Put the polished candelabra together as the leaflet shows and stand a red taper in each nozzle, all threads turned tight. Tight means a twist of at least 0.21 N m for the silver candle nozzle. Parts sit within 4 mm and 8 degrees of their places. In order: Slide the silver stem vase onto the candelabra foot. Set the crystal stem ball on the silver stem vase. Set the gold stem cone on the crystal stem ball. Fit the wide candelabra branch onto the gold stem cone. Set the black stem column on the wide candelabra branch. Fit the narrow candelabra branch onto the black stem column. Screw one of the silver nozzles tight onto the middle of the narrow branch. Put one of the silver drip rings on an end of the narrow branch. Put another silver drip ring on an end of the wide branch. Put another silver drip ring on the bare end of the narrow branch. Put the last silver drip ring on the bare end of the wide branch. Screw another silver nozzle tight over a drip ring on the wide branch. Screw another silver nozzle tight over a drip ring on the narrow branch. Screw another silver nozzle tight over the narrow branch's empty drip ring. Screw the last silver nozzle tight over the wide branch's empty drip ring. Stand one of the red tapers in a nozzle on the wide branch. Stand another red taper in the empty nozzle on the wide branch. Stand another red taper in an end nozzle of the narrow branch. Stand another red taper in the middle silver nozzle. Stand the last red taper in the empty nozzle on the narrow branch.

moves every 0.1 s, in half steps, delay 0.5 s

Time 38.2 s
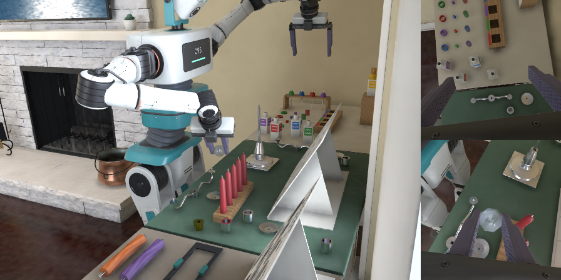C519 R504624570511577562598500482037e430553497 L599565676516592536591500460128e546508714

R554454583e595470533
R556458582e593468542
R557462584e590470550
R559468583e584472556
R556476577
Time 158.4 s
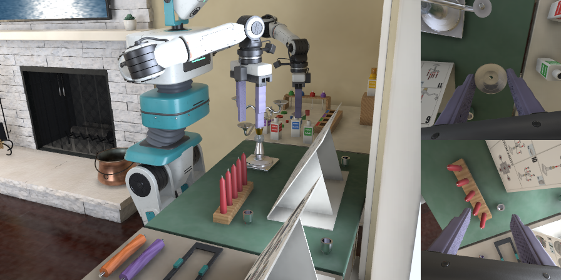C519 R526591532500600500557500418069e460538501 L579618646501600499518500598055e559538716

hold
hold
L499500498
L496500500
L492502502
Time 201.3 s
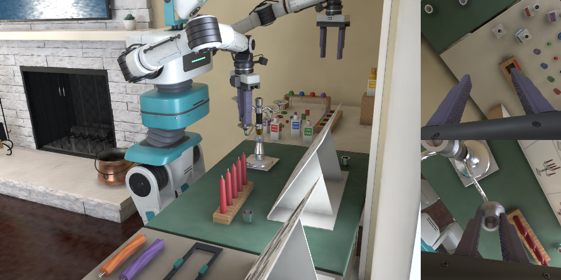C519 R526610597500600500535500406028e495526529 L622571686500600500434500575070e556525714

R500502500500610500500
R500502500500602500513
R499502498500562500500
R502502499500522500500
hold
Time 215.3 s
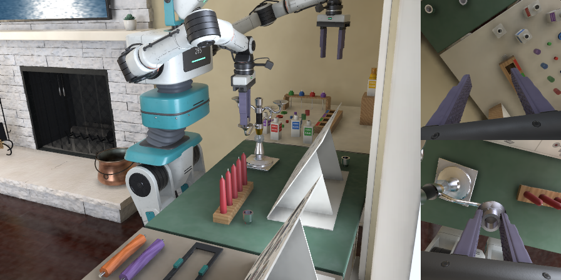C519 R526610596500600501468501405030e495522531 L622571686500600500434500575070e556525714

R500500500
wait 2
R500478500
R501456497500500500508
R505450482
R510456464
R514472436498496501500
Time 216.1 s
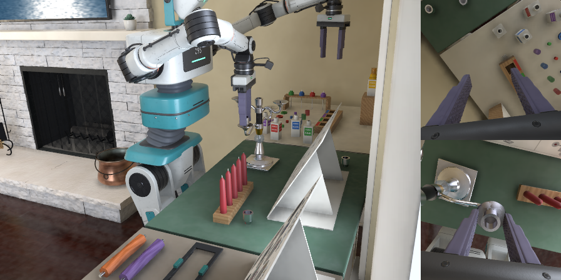C519 R526610596500600501467500405044e495522531 L622571686500600500434500575070e556525714

R517488410498492501500
R513508401500490500500
R509524401500488500500
R501538404498488501500e454528453
R499546408498488501500e453530456
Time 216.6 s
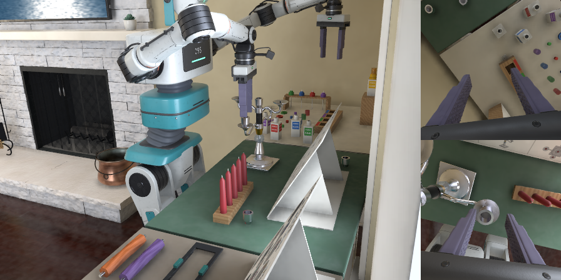C519 R527600592500600501467501406052e490519528 L622571686500600500434500575070e556525714

R498552410500486500500e458536462
R497558413500486500500
R494562417497486499500
R491564420497486499500
R490566423500488500500
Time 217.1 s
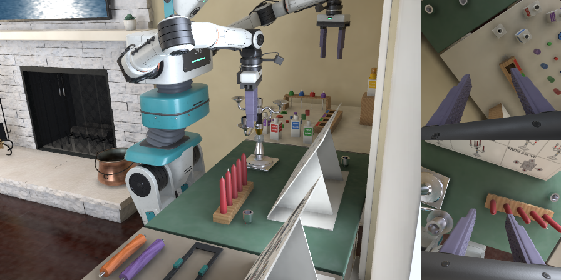C519 R529604566500600500477500403052e477526513 L622571686500600500434500575070e556525714

R487570426500488500500
R488572428499486498500
R486574429497486499500e477530489
R486574433498488501500e483524492
R485570441500488500500
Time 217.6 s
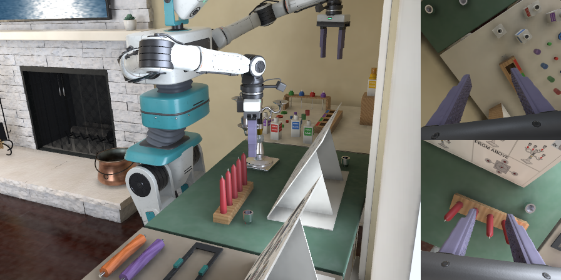C519 R528620543500600500490500400052e466536504 L622571686500600500434500575070e556525714

R487556453499490498500
R491540467499494498500
R497520484
R500504496
hold
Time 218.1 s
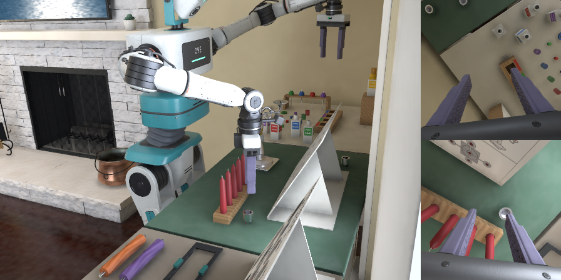C519 R524640523499600500502500400052e458546500 L622571686500600500434500575070e556525714

hold
hold
hold
R501520502
R502538504
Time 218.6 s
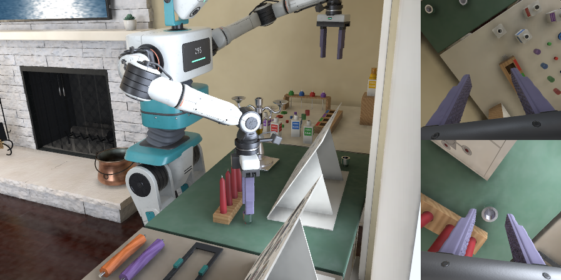C519 R522650515500600500508500400052e456550499 L622571686500600500434500575070e556525714

R501542502
R500534500
R500520500
hold
R500500500
R500500500500500500466
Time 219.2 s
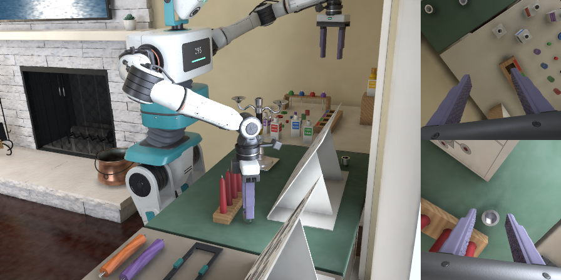C519 R522655515500600500508500400052e458552499 L622571686500600500434500575070e556525714

R500500500
hold
hold
hold
hold
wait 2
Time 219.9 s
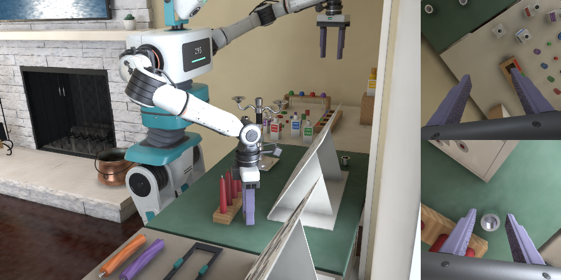C519 R522659515500600500508500400052e459554500 L622571686500600500434500575070e556525714

R501478502500498500500
R502454504500494500500
R504440518500484500500
R507436534500472500500e501468502
R511434546499466503500
R512434554499464503500
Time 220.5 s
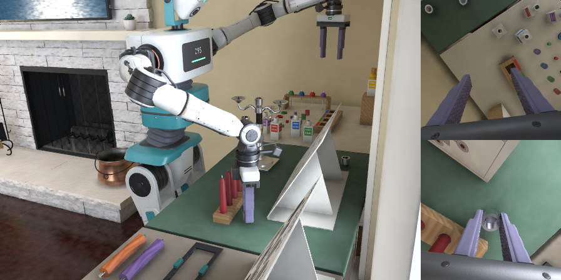C519 R522658515499600500508500400029e459554500 L622571686500600500434500575070e556525714

R514436558500462500500
R513438560503462501500
R512440563503464501500
R511442566500464500500
R509444566500462500500
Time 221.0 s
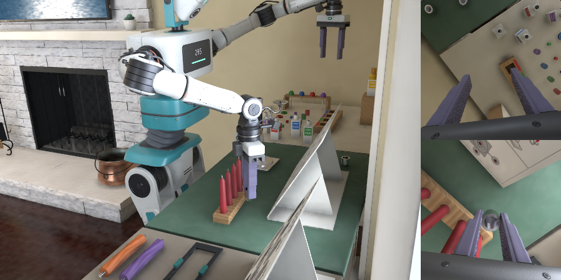C519 R524641524500600499530499405029e458547500 L622571686499600500434500575070e556526714

R509444566501462502500e533468518
R508448569501462502500e537466522
R509450571500464500500
R505452573500464500500
R506450574502462499500
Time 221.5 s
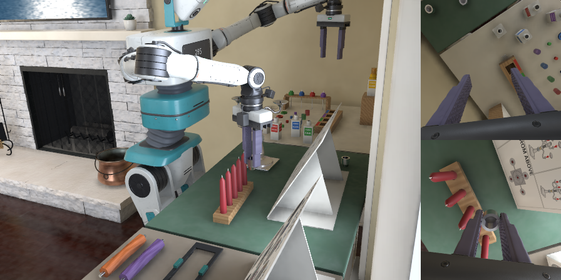C519 R528624541500600499562499422029e464539503 L622571686500600500434500575070e556525714

R505454575503462501500
R503456576501464502500
R503458576500464500500
R502462579502462499500e538474544
R498464580502462499500
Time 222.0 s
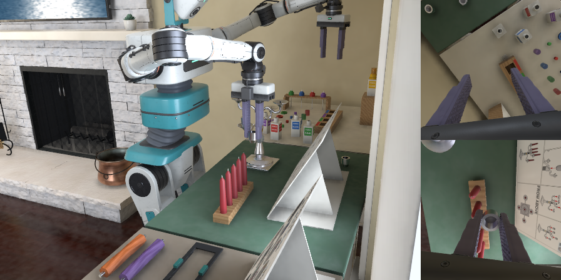C519 R530609561500600499586500449029e475531509 L622571686500600500434500575070e556525714

R498466580500464500500
R496470581501464502500
R495472582503462501500
R491476584502462499500
R489480585500464500500
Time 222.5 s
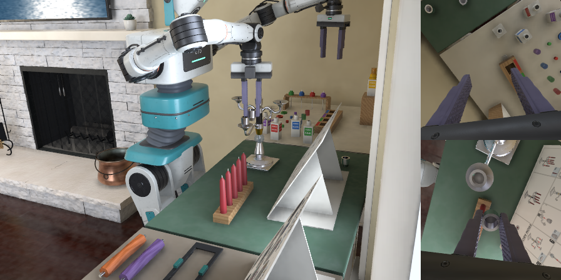C519 R530598582500600499599500483029e486525520 L622571686500600500434500575070e556525714

R487486586500464500500
R487490586502462499500
R484496583502462499500e524494566
R481502577502466499500
R483504563502474499500
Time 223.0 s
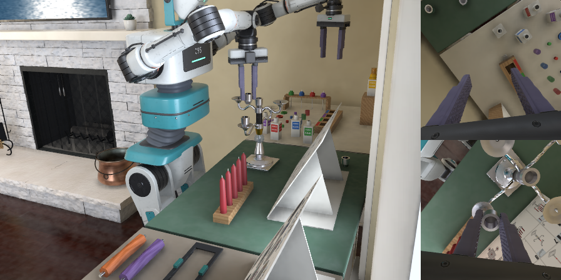C519 R528590605499600499598501519029e497520535 L622571686500600500434500575070e556525714

R487506544501480502500
R492506521
R498502505502498499500
R500500500
hold
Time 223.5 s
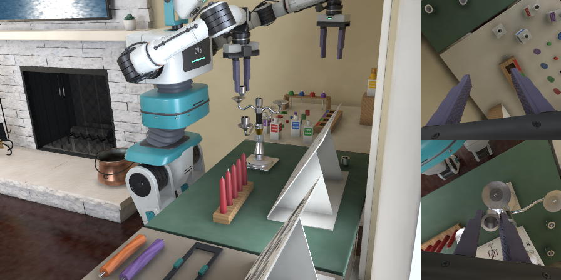C519 R524589628500600499586500551029e505519554 L622571686500600500434500575070e556525714

hold
R499502503
R496504506
R494506507
R496506506
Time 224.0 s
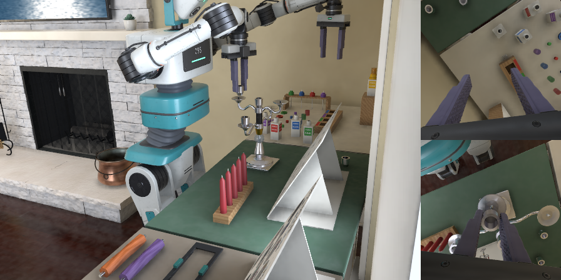C519 R523589632500600500582500557029e507520559 L622571686500600500434500575070e556525714

R495506504
R497506504
R499508503
R498510501
R500510500
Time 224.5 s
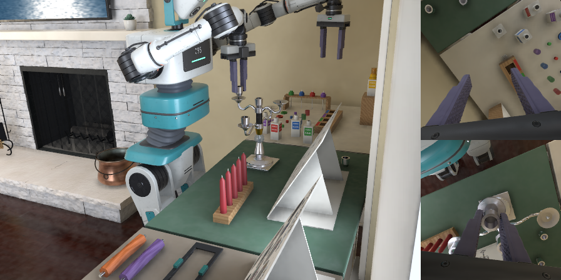C519 R522590633500600500582500557029e507520560 L622571686500600500434500575070e556525714

R500508500
R500506500
hold
hold
R502502499500544500500
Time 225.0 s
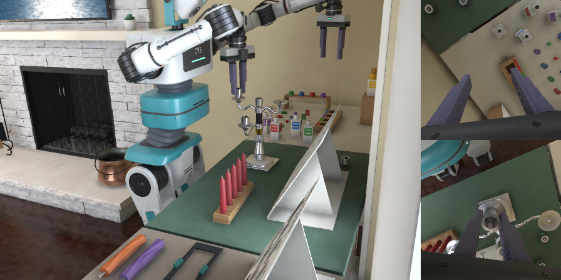C519 R522593634500600500582500557029e508521561 L622571686500600500434500575070e556525714

R502502499500586500500
R500500500500600500500
R500500500500602500500e483464510
R500500500500602500500
R500500500497602499500
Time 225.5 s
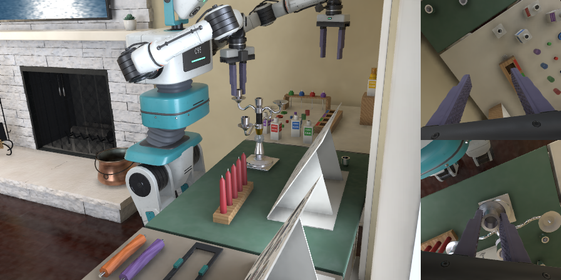C519 R522593634500600500585500553029e508521561 L622571686500600500434500575070e556525714

R500500500497602499500
R500500500499602498500
R500500500499602498500
R500500500499602498500e474462521
R500500500499602498500
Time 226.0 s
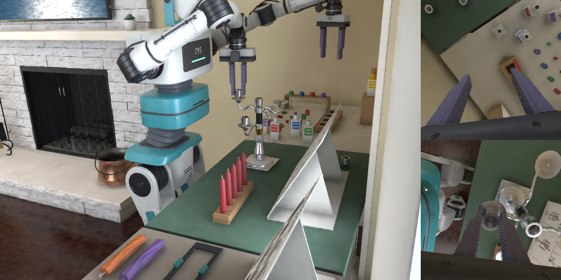C519 R522594634500600500592500460028e504513562 L622571686500600500434500575070e556525714

R500502500499602498500
R500502500499602498500
R500502500497602499500
R500502500498602501500e467468533
R500500500500602500500
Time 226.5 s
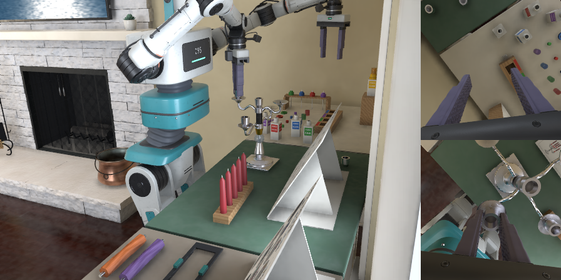C519 R522594634500600500518500402028e498504566 L622571686500600500434500575070e556525714

R500500500499602498500e479482521
R500502500500596500513e498496505
R500502500500560500500
R500502500500520500500e504502498
hold
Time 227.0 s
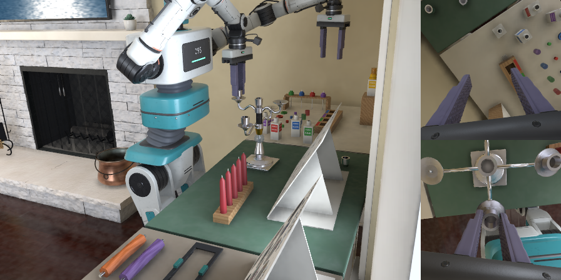C519 R522594634500600500428500430028e491495574 L622571686500600500434500575070e556525714

hold
hold
R500498500500492500500
R500498500500454500500
R502500499500412500500
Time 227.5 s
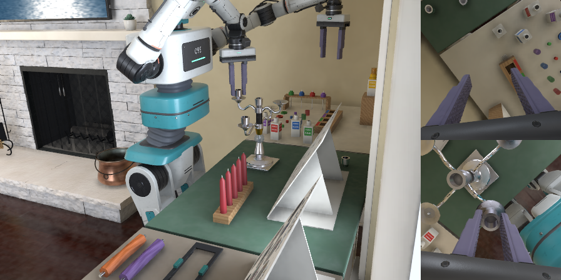C519 R521594634500600500402500480040e488493576 L622571686500600500434500575070e556525714

R502500499500394500500
R500500500500392500500
R500500500500390500500
R500500500500390500500
R500500500500392500500
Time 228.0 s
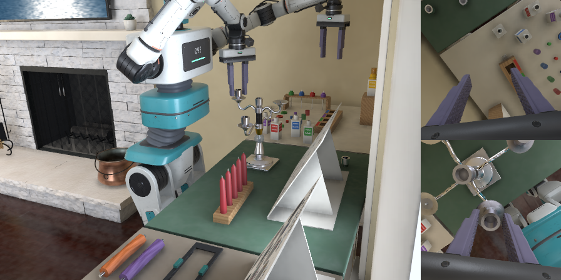C519 R521594634500600500410500456041e490494574 L622571686500600500434500575070e556525714

R500502500500392500500
R500502500500392500500
R500500500501392502500
R500500500501392502500
R500500500500390500500
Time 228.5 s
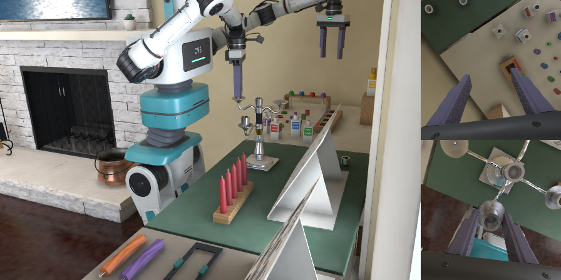C519 R522594634500600500493500400041e499504566 L622571686500600500434500575070e556525714

R499500498500390500500e513528494
R498500501500392500500
R500500500500392500500
R500500500500390500500
R500500500500390500500
